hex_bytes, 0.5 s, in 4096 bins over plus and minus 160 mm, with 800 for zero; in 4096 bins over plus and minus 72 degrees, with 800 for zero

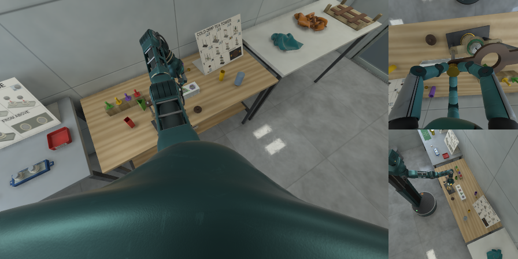R -97 591 536, 0 100 -1, -100 0 8, 22, tips 0 -19 151, 17 10 152, -17 10 152. Base. Camera 882, 0 90 43, 100 0 0

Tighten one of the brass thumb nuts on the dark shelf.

7F38048058017F679CD618007828328B285E85876685284C800800800
